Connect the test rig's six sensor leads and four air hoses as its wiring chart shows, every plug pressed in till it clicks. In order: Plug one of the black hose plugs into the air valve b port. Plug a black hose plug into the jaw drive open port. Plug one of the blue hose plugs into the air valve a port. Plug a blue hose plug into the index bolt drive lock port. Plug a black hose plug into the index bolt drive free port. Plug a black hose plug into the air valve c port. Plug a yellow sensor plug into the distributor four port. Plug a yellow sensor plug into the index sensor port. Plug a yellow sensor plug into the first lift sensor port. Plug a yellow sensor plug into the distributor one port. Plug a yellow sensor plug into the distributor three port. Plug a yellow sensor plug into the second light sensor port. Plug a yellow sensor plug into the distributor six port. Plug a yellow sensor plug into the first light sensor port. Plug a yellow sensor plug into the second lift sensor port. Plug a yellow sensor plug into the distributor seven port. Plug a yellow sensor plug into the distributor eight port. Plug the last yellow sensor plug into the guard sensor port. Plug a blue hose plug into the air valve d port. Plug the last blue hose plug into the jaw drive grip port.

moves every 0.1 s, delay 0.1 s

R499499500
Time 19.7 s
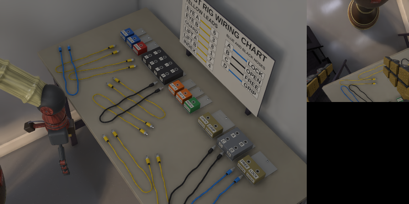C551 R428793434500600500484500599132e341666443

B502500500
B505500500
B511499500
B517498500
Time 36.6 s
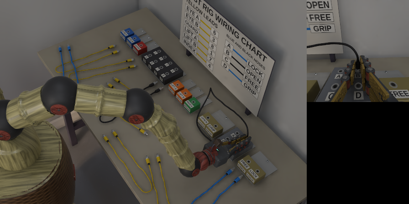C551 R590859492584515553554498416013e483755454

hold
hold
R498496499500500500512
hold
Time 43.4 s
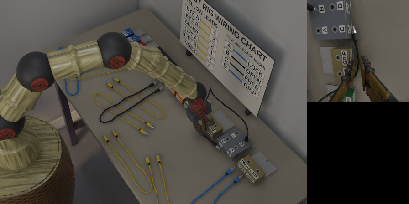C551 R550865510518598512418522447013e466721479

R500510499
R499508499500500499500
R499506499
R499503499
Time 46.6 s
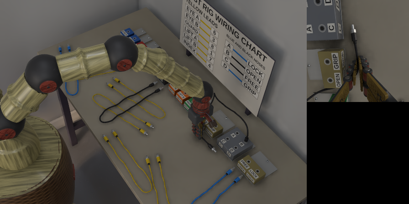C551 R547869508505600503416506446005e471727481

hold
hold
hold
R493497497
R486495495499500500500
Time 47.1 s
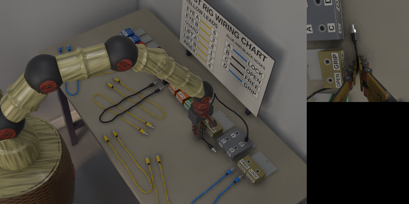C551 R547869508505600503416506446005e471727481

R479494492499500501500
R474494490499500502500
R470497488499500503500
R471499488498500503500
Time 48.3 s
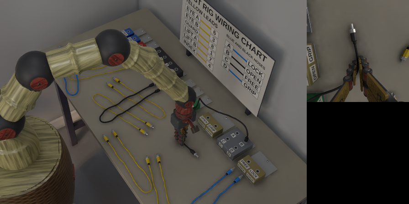C551 R528871502500600500416500446005e465719480

hold
hold
hold
hold
hold
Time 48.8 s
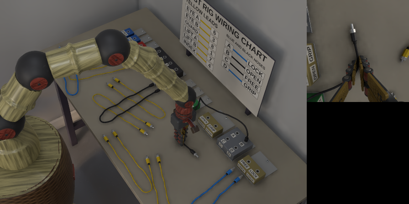C551 R528871502500600500416500446010e465719480

R498500498
hold
R498500498500500500506
R498495499
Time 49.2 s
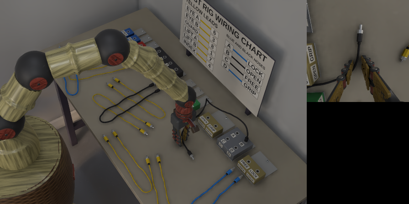C551 R528871502500600500416501446027e465719480

R498489499
R499482499
R499478499
R500478499
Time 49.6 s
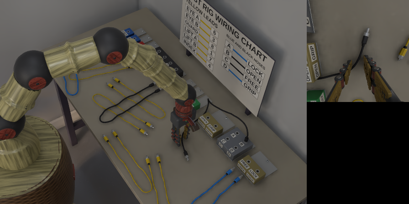C551 R528867501500600500416500446034e464716479

R500481499
R500486499
R499490499
R499494499
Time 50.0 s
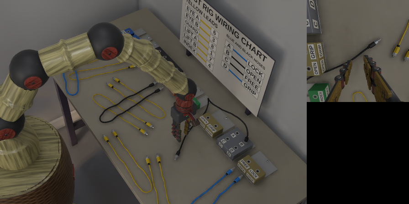C551 R528860501501600500416501446034e461712478

hold
hold
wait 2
R498498497500505500500
R498498494500512500500
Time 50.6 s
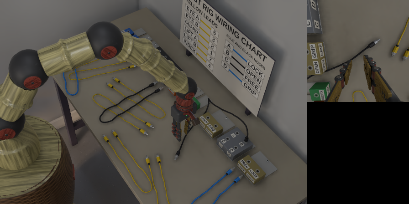C551 R528859501500600500416500446034e461711478

R497499492500519500500
R497499492499524500500
R496499493499527500500
R496499494499528500500
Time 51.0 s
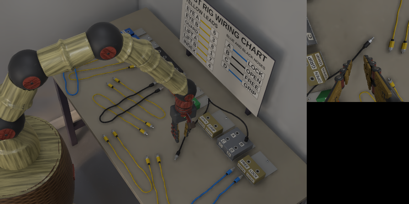C551 R527859499500600499405500469034e460711477

R496499494499529500500
R496499494500529500500
R496499495500529500500
R496499495499529500500
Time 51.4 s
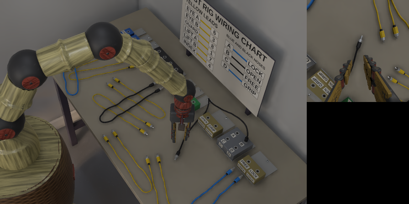C551 R526859497500600498401500511034e460710477

R496498496499529500500
R496499496499529500500
R496499496499529500500
R497499496499529500500
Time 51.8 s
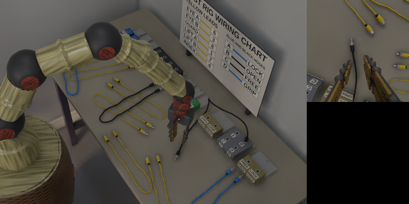C551 R524859496499600497414500551034e460710476

R497498497499529499500
R497498497499529499500
R497498498499529499500
R498499498499529499500
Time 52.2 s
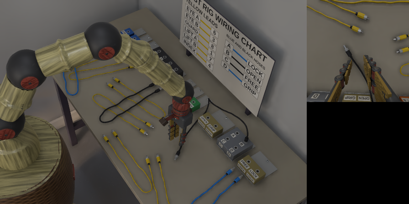C551 R523860495498600496443502582034e459710476

R498499498498529499500
R498499498498529499500
R499498499499529499500
R499499498499529499500
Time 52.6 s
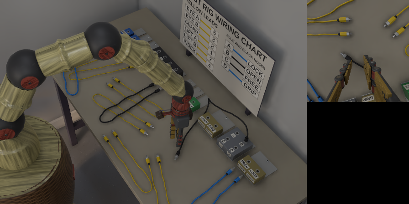C551 R523860494498600494483505598034e459710477

R499499498499529499500
R499499498499529498500
R499498498498529498500
R499499498498529498500
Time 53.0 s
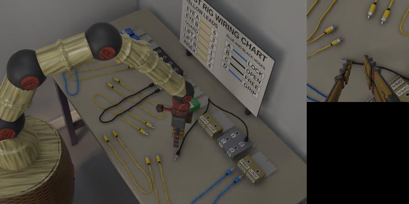C551 R523860494497600494526507596034e460710477

R500499498499529498500
R500499497499529498500
R500499497498529498500
R500499497498529498500
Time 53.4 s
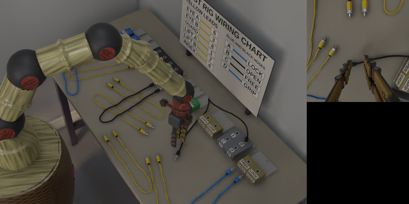C551 R523860493497600493564508576034e460711477

R501499497498529498500
R501499496498529498500
R501499496498529498500
R501499496499529498500
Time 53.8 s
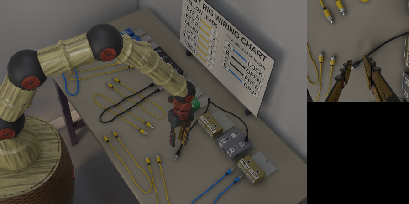C551 R523861492496599491590508542034e460712477

R501499495498529497500
R501499494498529497500
R500499494498528497500
R500499493498526497500
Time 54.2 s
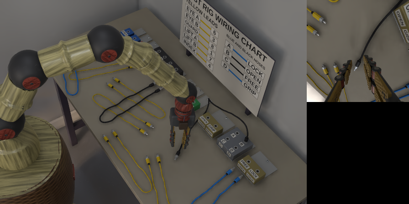C551 R524861491495599490600505500034e461713477

R500499493498523498500
R501499494499519498500
R500499495499514498500
R499499496499509499500
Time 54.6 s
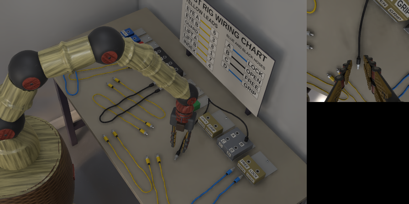C551 R525861488495599489594501466034e462713476

R499499497500504500500
hold
R499498499
hold
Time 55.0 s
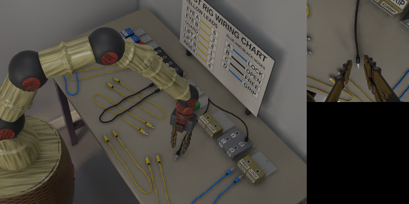C551 R525861487494599489591500458034e462713475

R499499499
R499503499
R499508499499500500500
R499512499
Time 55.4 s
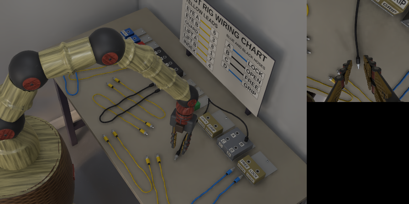C551 R525863487494599489591500459034e462714475

R499513499
R499512499
R499509499500500499500
R499506499
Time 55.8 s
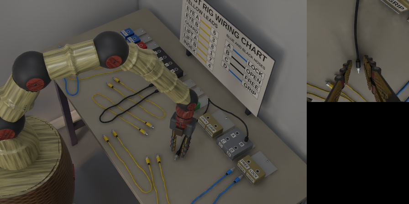C551 R525869488494599488591500458034e464718476

R499504499
R500501499500500500500
R499501499
hold
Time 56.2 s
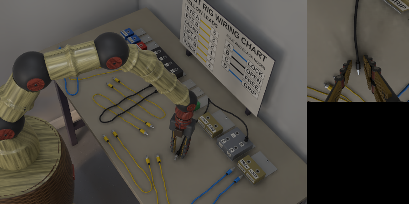C551 R525870487495599487591499458033e465719477

R499501499500500500467
hold
hold
hold
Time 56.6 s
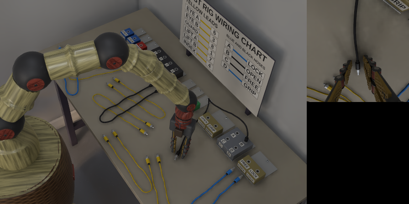C551 R525870487495599487591499458033e465720477

hold
hold
hold
hold
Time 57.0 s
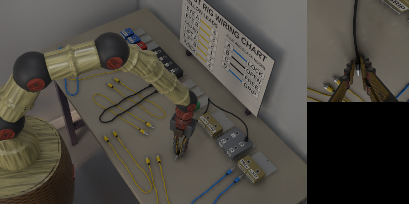C551 R525870488496599487591499458014e465720477

hold
hold
R498499498
R498495498
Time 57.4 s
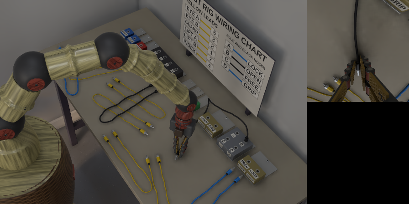C551 R525870488495599487591499458013e465720477

R498491498
R499485499
R499483499
R500483499
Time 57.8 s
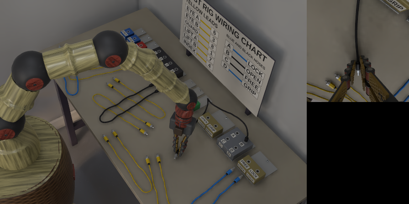C551 R525867487495599487591499458013e464717476

R499487499
R499492499
hold
hold
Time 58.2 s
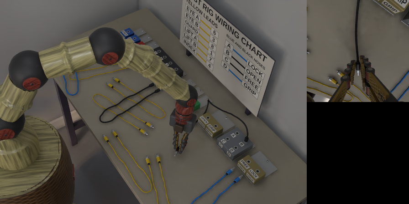C551 R525863487495599487591499458013e462714476

hold
R503489502503501504500
R507479505507503508500
R512473509513505511500
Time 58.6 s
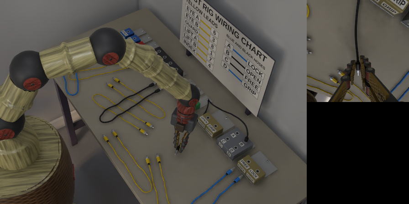C551 R526860488491599490590504458013e462714475

R515474512519507514500
R517476514524508513500
R517480514527509510500
R515482513529510506500
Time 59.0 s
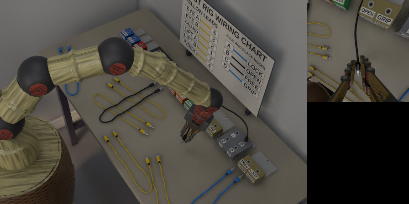C551 R532851494475595519583531454013e469716468

R513483511530511502500
R512485510530512497500
R511487510529512493500
R509487510527513489500
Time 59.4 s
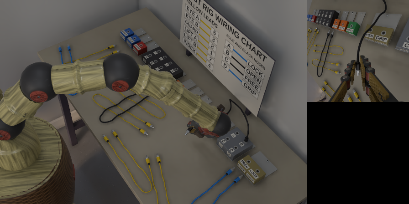C551 R538845499481579559576550459013e472720456

R509488511525513486500
R509489512522514483500
R509490513520514480500
R508490514517515478500
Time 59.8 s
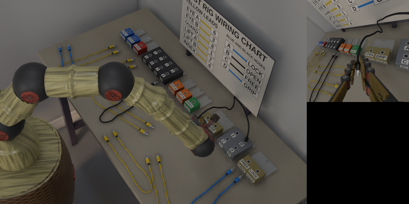C551 R543840504509556583580546461013e469721449

R508491515514515476500
R510492518510516475500
R512495521507516475500
R513501522504515476500
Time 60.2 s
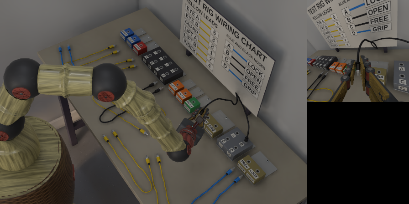C551 R547837511542532585583525450013e464725451

R513508522502514478500
R512516519499512482500
R510521516498510486500
R506522510499506492500
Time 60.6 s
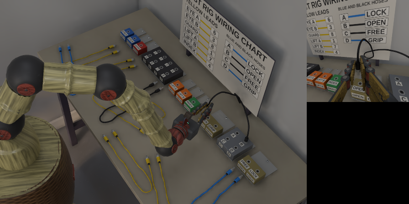C551 R553842520563516576577502436013e463735460

R502522504
R501517500
R499511499
hold
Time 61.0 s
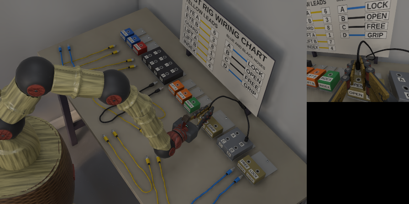C551 R555851523567513573574498433013e465746464

R498500499
hold
hold
R500502498500500499500
